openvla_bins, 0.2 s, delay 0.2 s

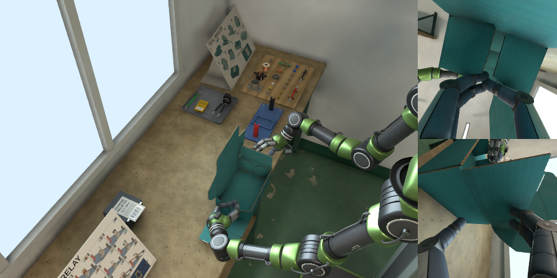R 217 74 1737, -84 52 -16, -21 -58 -79, 77, tips 0 -47 145, 12 46 147, -12 46 147. L 94 261 1590, 49 -50 71, -87 -20 46, 0, tips 0 0 138, 12 -6 142, -12 -7 142. Base. Camera 2243, 0 -67 -75

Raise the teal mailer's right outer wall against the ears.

128 128 128 128 128 128 156 128 128 128 128 128 128 128 128 128 128 128 128 128 129 128 0 128 127 128 128 130 128 128 129 128 128 128 128
